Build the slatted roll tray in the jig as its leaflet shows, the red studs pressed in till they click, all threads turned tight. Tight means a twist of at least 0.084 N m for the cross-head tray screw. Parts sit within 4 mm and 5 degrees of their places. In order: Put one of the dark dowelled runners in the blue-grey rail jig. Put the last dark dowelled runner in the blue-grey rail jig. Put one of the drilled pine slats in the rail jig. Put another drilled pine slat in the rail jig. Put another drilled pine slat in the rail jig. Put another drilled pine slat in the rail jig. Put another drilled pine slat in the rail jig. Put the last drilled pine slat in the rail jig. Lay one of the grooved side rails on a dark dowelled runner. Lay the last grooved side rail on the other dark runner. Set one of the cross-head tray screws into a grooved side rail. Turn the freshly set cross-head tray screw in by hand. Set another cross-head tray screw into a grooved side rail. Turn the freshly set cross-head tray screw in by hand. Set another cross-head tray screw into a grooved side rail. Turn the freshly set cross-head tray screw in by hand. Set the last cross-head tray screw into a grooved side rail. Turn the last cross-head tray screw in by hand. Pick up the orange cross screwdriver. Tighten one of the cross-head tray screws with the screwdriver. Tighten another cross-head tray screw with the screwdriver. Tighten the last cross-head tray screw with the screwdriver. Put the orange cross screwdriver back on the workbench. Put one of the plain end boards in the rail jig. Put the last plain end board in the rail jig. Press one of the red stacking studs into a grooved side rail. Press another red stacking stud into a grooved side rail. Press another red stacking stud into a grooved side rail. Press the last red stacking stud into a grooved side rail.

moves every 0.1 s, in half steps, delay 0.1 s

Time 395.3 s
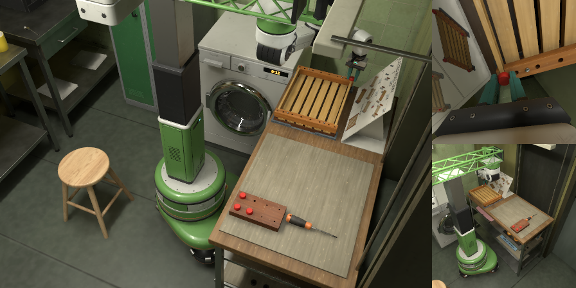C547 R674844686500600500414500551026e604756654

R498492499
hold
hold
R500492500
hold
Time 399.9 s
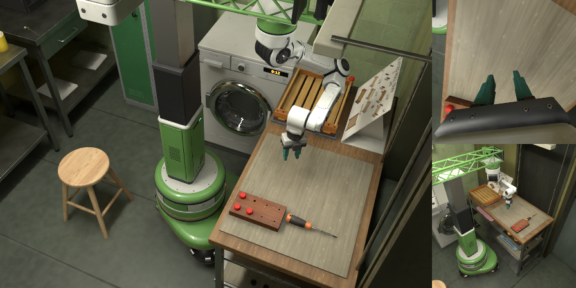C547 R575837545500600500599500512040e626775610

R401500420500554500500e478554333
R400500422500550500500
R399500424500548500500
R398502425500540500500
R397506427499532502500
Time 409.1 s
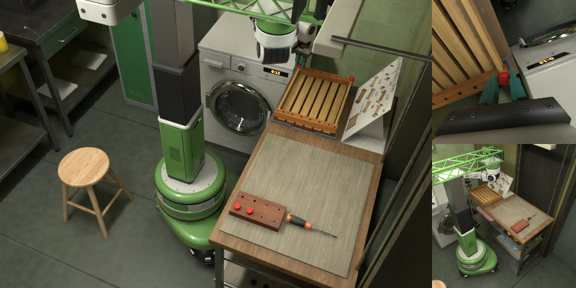C547 R611844714500600500421500561026e551745673

R499512497
R499504497
R498498499
R498492499
hold
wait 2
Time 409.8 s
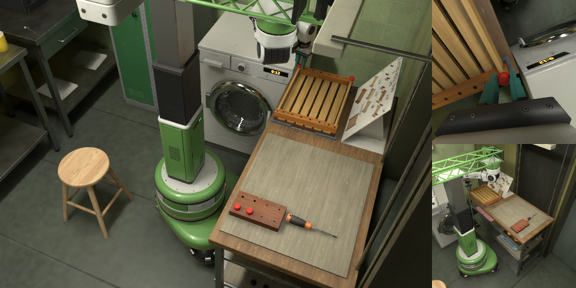C547 R611844714500600500421500561026e551745673

R500498500
R500500500499500502514
hold
hold
hold
hold
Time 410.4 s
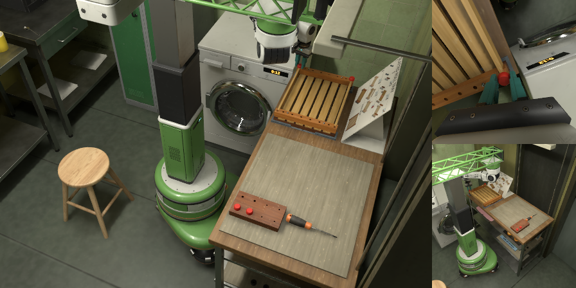C547 R611844714500600500421500561031e551745673

hold
R500498500
R500484500
R498470492e490472506
R496468456500506500500e469458505
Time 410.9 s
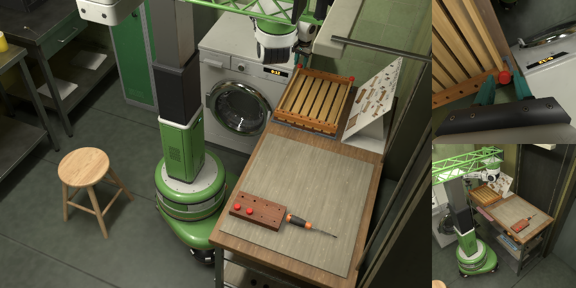C547 R611842713500600500421500561040e551744673

R493476414500512500500e456454504
R490486384498516499500e457456502
R487492373498520499500e467458501
R487498369500528500500
R488500367499538502500
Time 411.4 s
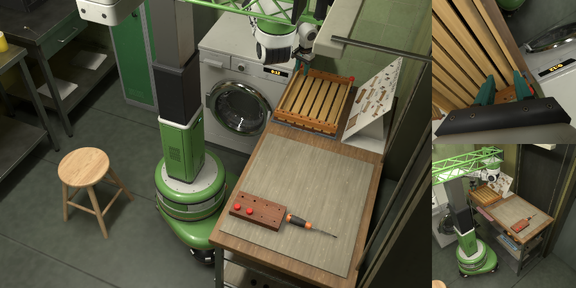C547 R608837688500600500430500571040e542733675

R488500367499546502500
R488500367498550499500e511484502
R486500366498552499500e521484503
R485500365499554502500e537494504
R485500365499556502500e549502504
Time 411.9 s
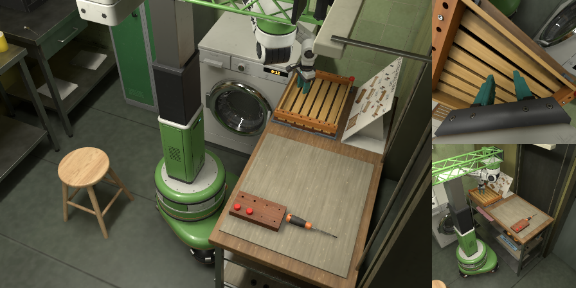C547 R605837653500600500467500594040e543727675

R485500368499558502500
R482498370499558502500
R483500369500558500500
R481500368500558500500
R480500369499560502500
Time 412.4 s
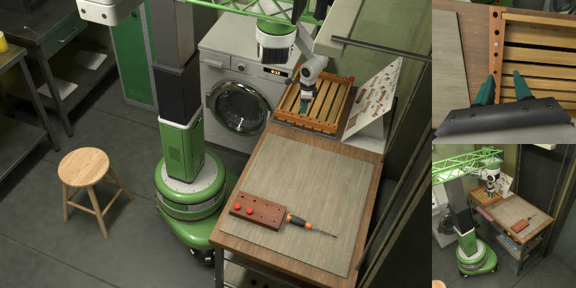C547 R600837618500600501519499598040e559731675

R479498371499562502500
R477498370500562500500
R473500370500564500500
R470500370500564500500
R464498372500562500500
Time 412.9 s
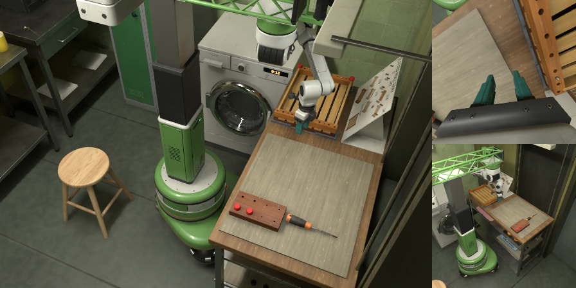C547 R594837584500600500570500572040e590748664

R456500374500562500500
R450500377499562502500
R445500381499560502500
R439500383500558500500
R434500384498558499500
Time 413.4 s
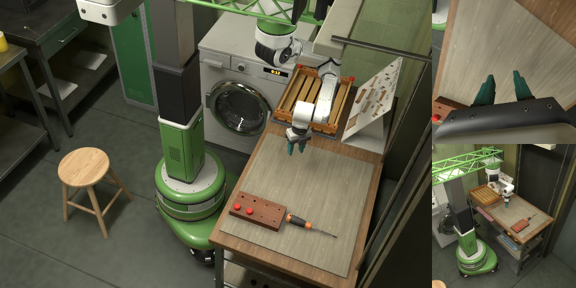C547 R582837552499600500597500523040e620771629

R429498388498558499500
R425498391500556500500
R419500394500556500500
R417500397498554499500
R416500399497550501500
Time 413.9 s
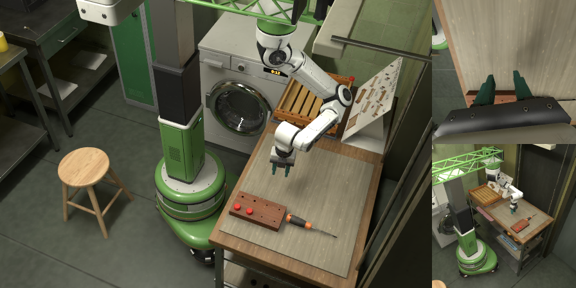C547 R562837522500600501596500472040e623786583

R413500400499546502500
R413502400498540499500
R415506401498532499500
R420520408497524501500e436496399
R432534422497518501500e444494422
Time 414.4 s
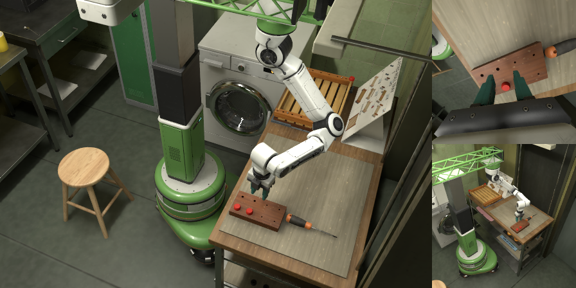C547 R539838497500600501579501439040e608790546

R460540450497510501500
R485536477
R501522491
hold
hold
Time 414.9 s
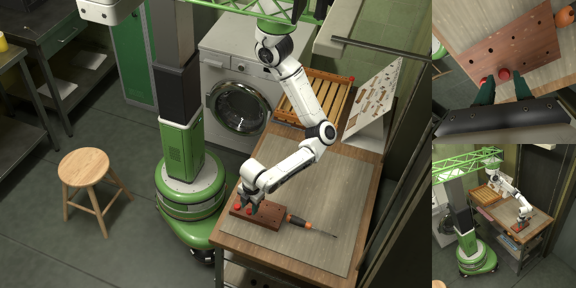C547 R532847488500600501575500434040e599791535

hold
hold
R502508501
R503516502
R502518501
R500514500
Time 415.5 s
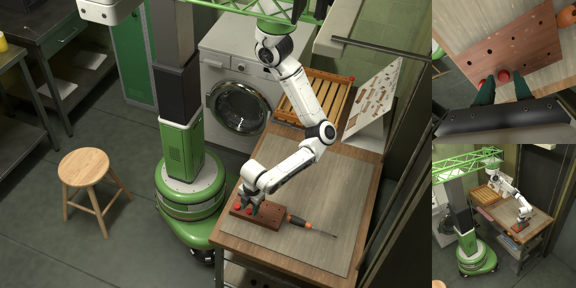C547 R532849488500600500575500434040e599791536

R500512500
R500510500
hold
hold
R500500500500500500460
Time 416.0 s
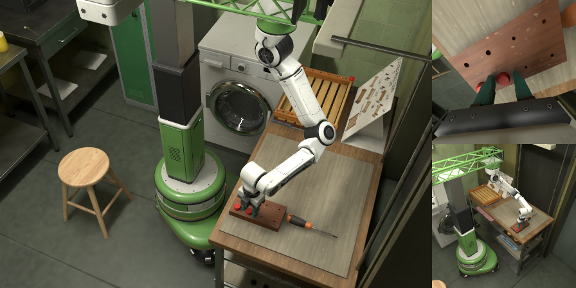C547 R532851488500600500575500434040e599792537

hold
hold
hold
hold
hold
hold
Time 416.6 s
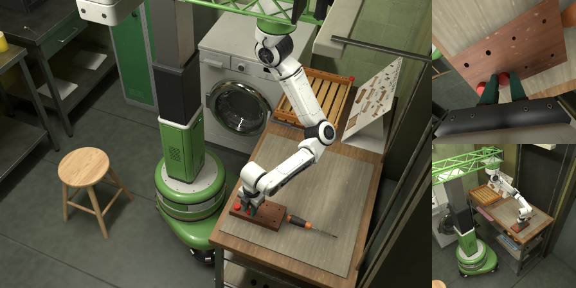C547 R532851488500600500575500434026e599792537

hold
R500484500
R501464503
R507438509500496500500
R518422520500492500500
R542432546500480500500e556468519
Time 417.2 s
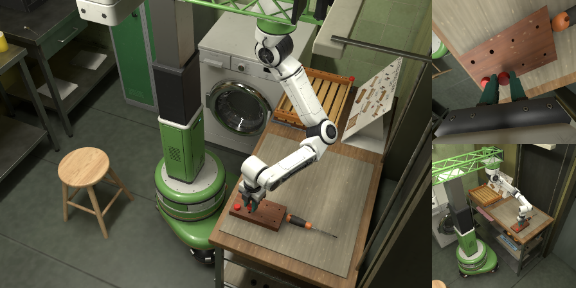C547 R533842489500600500577500436026e600791537

R568454573500468500500e588450540
R584478590502462501500e591462577
R589494597503460499500e575486612
R588500599503456499500e560494634
R588500599503454499500e551488645
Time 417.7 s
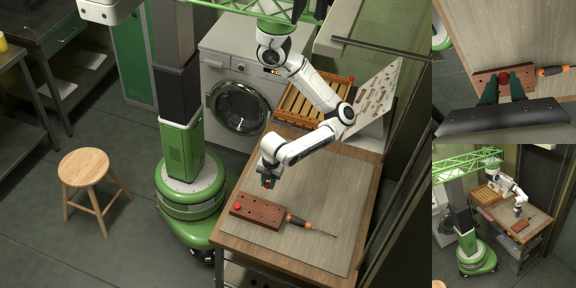C547 R552833510500600499592500461026e619783553

R589500597503454499500e544480654
R589502597502452501500e533468659
R589502597500450500500e519460667
R589500597500448500500
R587498596502446501500
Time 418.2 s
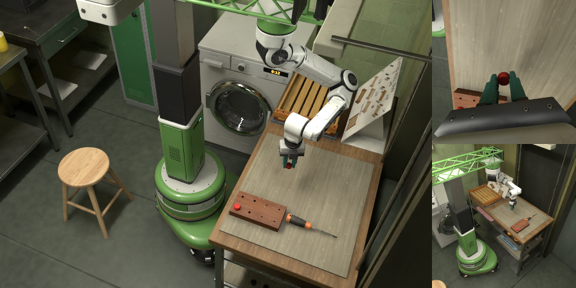C547 R576834535500600499600500505026e630777594

R587500596502444501500
R587500596501446498500
R587500596501448498500
R587500596502450501500e424444627
R587500596500452500500e412454613
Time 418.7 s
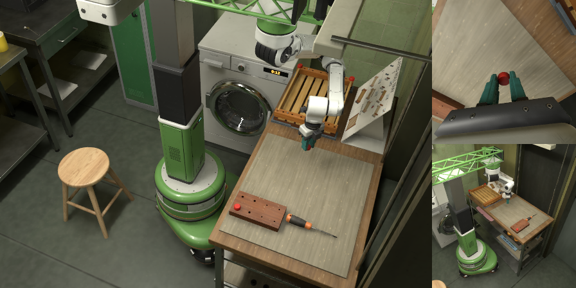C547 R599834560500600500586500551026e620761636

R588500594501454498500
R588500594501456498500
R588500594500462500500
R587500596500468500500
R581506590500476500500
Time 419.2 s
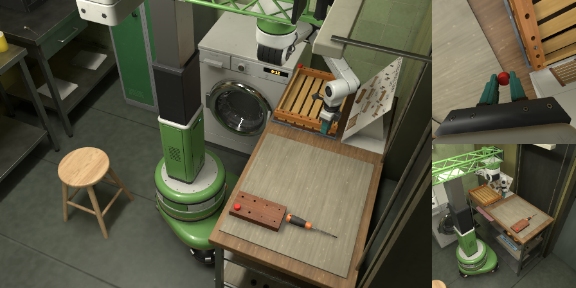C547 R622834585500600500560500580026e600750659

R574512579501484498500
R548522552501492498500
R524526526
R508518507500498500500
hold
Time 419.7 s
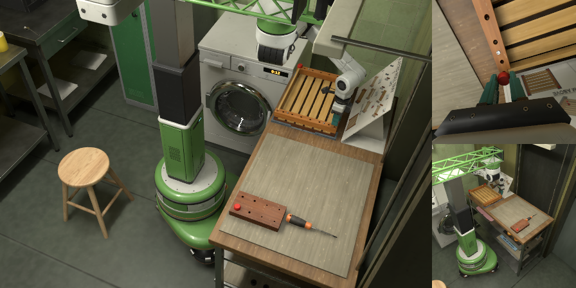C547 R636838600500600500551500586026e593748663

hold
hold
hold
R497502501498500499500
R497508501
R498514499
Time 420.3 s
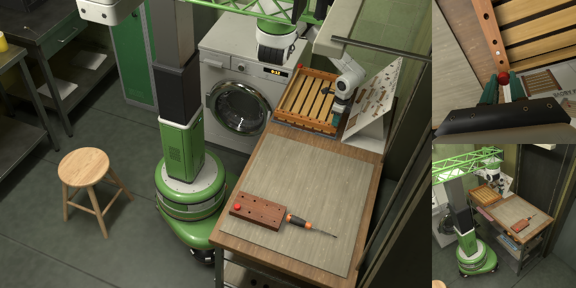C547 R635839600500600500550500586026e593748663

R500518500
R500518500
R500518500
R500516500e505504496
R500514500
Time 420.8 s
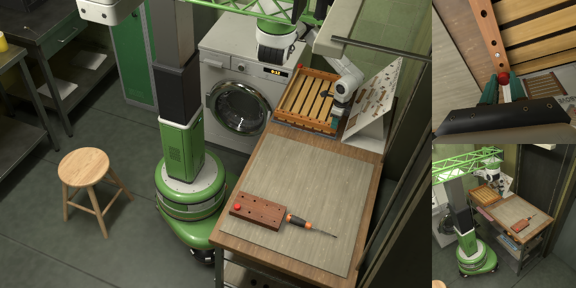C547 R635844600500600499550500586026e592751663

R500516500
R500520500
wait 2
R499512502
R499504502
R499498502
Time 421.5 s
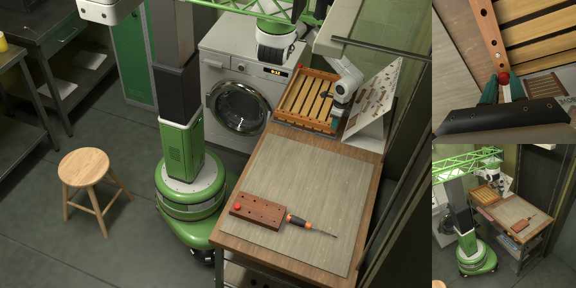C547 R635844600500600499550500586026e593751662

R499492502
hold
hold
hold
R500498500
R500502500500500500514
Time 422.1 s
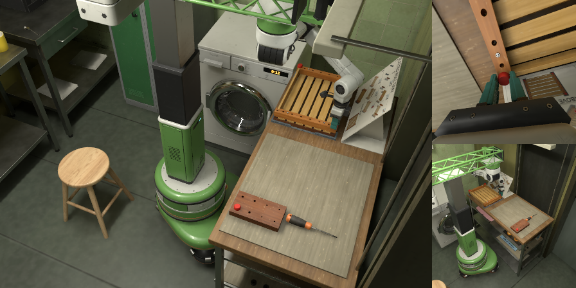C547 R635844600500600499550500586026e593751663

hold
hold
hold
hold
hold
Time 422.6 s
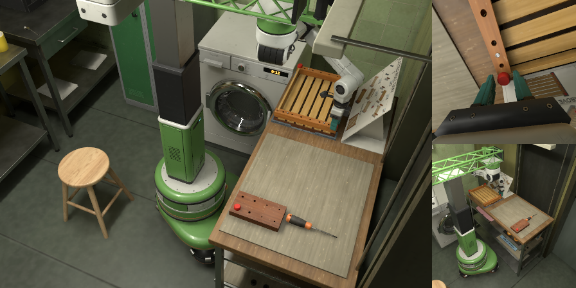C547 R635844600500600499550500586040e593751662

R500498500
R500484500
R494470494500502500500
R466468471500508500500
R439474443500516500500
R418486423500524500500
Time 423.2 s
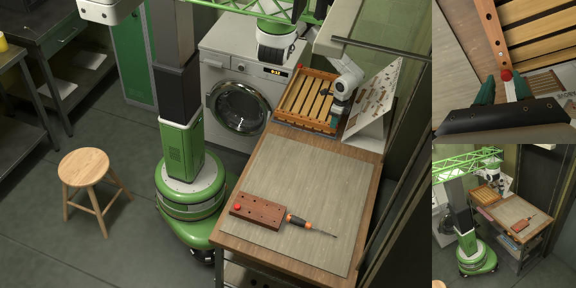C547 R633839598500600499552500585040e593749663

R409496414500532500500e540518472
R404498411502542501500
R403498412502550501500
R405500413500554500500
R406500412500558500500
